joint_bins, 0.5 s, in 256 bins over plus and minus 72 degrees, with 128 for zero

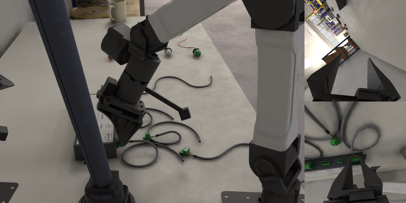R joints 57 5 120 33 68 -42, 215 3 887, -12 49 -86, -97 -23 0, 24. L joints -36 -82 169 23 51 28, 268 300 960, 96 -7 -27, -12 76 -63, 75. Camera -453 -134 1346, 87 9 -48, 9 -100 -3

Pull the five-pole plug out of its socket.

130 124 133 122 134 142 49 128 128 128 128 128 128 255
